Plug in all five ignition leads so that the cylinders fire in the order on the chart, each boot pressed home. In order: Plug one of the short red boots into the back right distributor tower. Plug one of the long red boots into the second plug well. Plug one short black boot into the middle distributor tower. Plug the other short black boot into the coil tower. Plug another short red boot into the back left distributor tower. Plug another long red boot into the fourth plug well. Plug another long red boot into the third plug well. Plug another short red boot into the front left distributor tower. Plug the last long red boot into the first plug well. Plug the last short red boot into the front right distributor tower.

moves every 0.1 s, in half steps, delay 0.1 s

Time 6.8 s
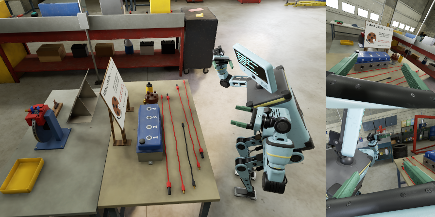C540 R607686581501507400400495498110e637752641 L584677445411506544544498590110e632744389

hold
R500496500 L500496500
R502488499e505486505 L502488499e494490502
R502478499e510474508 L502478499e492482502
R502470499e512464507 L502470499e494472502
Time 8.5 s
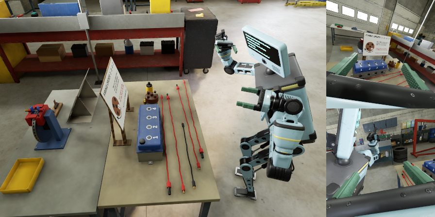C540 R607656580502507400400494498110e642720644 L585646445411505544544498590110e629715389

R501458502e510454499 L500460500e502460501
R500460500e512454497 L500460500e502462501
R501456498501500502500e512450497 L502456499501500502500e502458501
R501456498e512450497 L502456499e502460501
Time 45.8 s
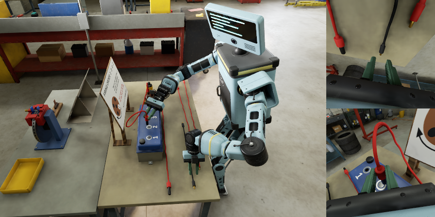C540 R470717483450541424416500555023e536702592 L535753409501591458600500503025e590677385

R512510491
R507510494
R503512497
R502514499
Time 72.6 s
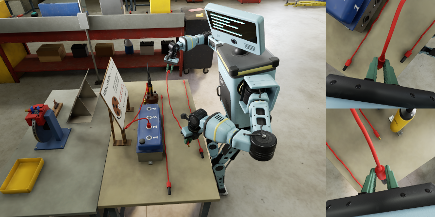C540 R508725637481597483407487534023e592667672 L527725443480597515589511544016e594665383

R461438488468518511500 L455440527530484512500
R463440485470518510500 L454440529531484514500e502488499
R465442485470518510500 L455442531531484514500e500488500
R465442485468518511500 L455442531531484514500
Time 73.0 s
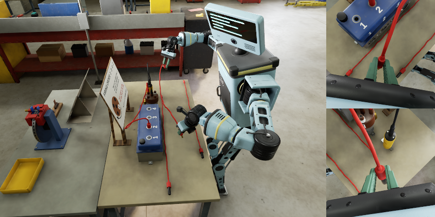C540 R499711634470588464413490549023e591666672 L518711449468589533582509557016e595663383

R465444485470518512500 L455446533529486515500
R469448484472516510500 L457450539526486514500
R474452486475514509500 L462458550523488510500
R480458487481512507500 L468466565517492510500
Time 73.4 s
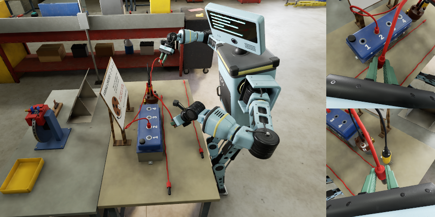C540 R492699630458576450421497561023e591665672 L508699457455576546574503567016e593661383

R489466489489508505500 L474480582512496507500
R497474488493506504500 L481490596507498504500e427490528
R501478487497504503500 L483496606505500503500
R501480489499504502500 L484498610
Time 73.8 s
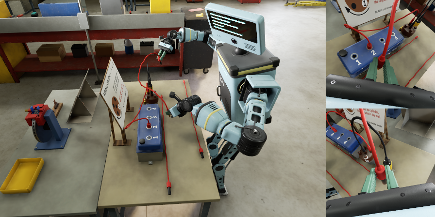C540 R489692627452569446425500567023e591665672 L502694474449569552571500570016e580660388

R501480487 L486500609502500501500
R501484487498504501500 L486500608503500503500e414496565
R503482487 L484500610e417494570
R503480489498502501500 L486500609502502501500e420498578
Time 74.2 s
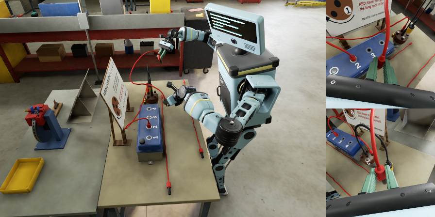C540 R490687625450568447427500569023e592664672 L498694498448567553571499570016e561660400

R501480489499504502500e500492500 L486500609502502501500e427502582
R501482489 L486500608503502503500e434504586
R501478489499502502500 L481500605504504505500e444506586
R501488489498502501500 L477512598505506503500e454516581
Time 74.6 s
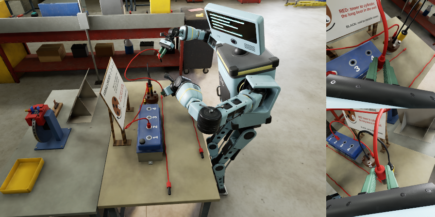C540 R490683622447567448429500571023e592663672 L495694522448566555572499569016e544659418

R498486492 L466518588507512504500e466524567
R498490494498502501500 L456528576510520508500e477532554
R497494497499502502500 L447540564515526510500e483538544
R498496499499500502500 L440546556517530510500
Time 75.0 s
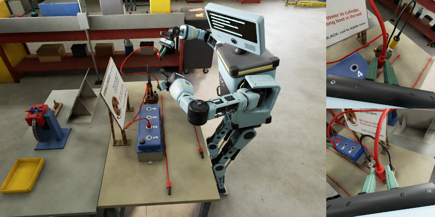C540 R490680621447566448430500572023e591662672 L488698542452561563578498562016e536664434

R498496499 L442544545515530510500
R496496501499500502500 L449534535513524511500
R498498501 L455530531511520509500
R500498500498500501500 L457532532510518508500e501574549
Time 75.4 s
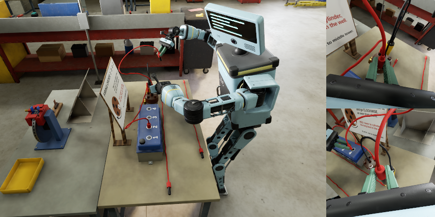C540 R489679620446565447430500572023e591663672 L476707553463551578590498544016e533671443

R498496499 L457542539510518508500
R498494499 L460550542508516506500
R498494501 L470548541505510505500
R501494502499500502500 L482538532503504503500
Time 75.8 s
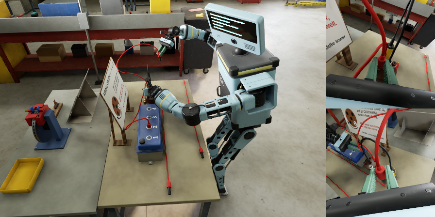C540 R489679620446565447430500572023e591663672 L467716561472544586595499531016e534688458

L493528521
R500496500 L497516511
L497508505
hold
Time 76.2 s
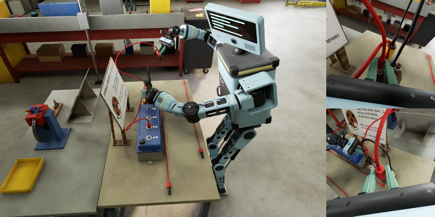C540 R489678620445564446430500572023e591663672 L465723567474542587596500529016e536692467

hold
hold
hold
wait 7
L502502501502500501500
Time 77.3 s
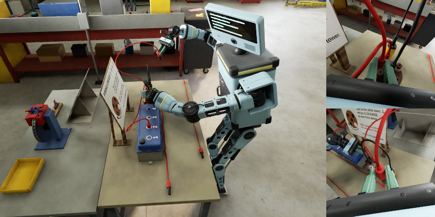C540 R489678620445564446430500572023e591663672 L464723567473542587596500530016e536692468

L506504500
L509510502502500501500
L511512501504500501500
L509514502504500501500
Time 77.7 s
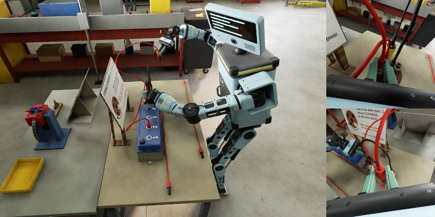C540 R489678620445564446430500572023e591663672 L466724567473541587596500529016e536694467

L504514501
L503514503
L502514501
L500510500
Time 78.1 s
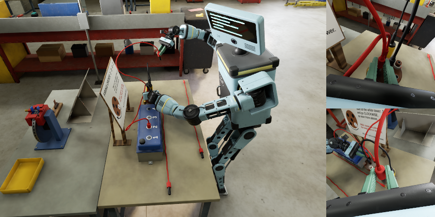C540 R489678620445564446430500572023e591663672 L467727567473539588596500529016e537697467

L500510500
hold
hold
hold
R500500500 L500508500
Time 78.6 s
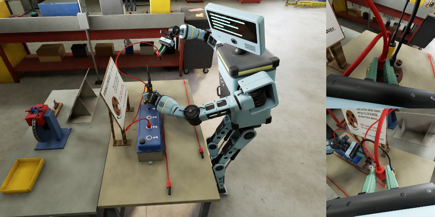C540 R489678620445564446430500572023e591662672 L467728567473539588596500530016e538698467

L500512500
L500516500
L500518500
L500520500
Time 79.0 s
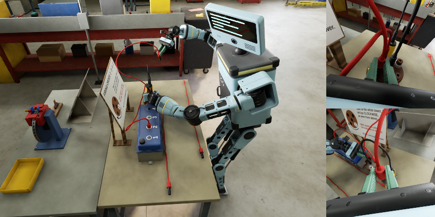C540 R489678620445564446430500572023e591663672 L467730567473538588596500530016e538699468

L500524500
L501526502
L501526502
L500520500
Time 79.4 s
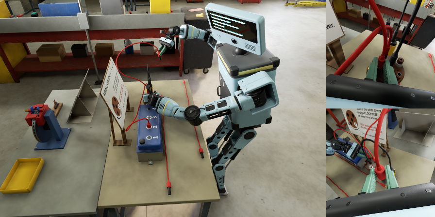C540 R489678620445564446430500572023e591662672 L466731567472537588595500530016e539700469

L500518500
L500512500
L502506499
L502502499
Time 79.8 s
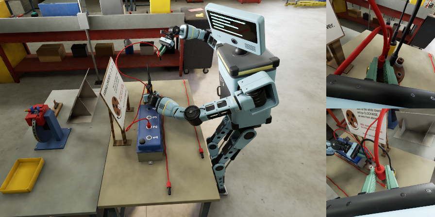C540 R489678620445564446430500572023e591663672 L466731567472538588595500530016e539700469

L502498499
hold
hold
hold
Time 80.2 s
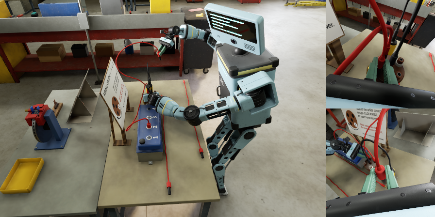C540 R489678621445564446430500572023e591663672 L466731567472539588595500530016e538699468

hold
L502496499500500500510
hold
hold
L500504500
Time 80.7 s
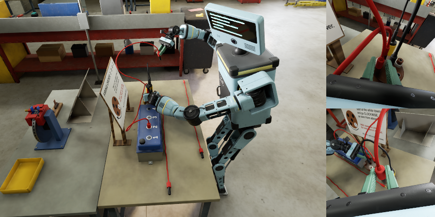C540 R489678620445564446430500572023e591662672 L467730567472539588595501530026e538699468

hold
hold
R501500498 L499500498
R501500487 L502496491
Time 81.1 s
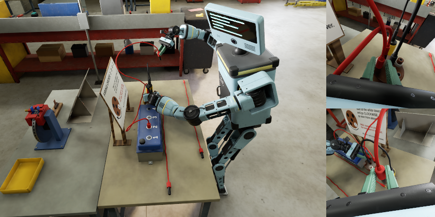C540 R489678620445564446430500572023e591662672 L467731567472539588595500530026e538699468

R501500473 L505492482
R501500450 L512486468
R501500429 L519478455498500499500
R504500408 L530466442491498496500
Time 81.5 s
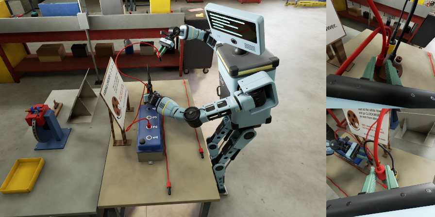C540 R489678615445564446430500572023e589663671 L468729563472539588595501530026e538698462

R505500395499498502500 L541454437486496493500
R506500391e450500483 L553448434480494489500
R504502391e442498478 L561446434475492486500
R498502395499500502500 L563444433472492487500
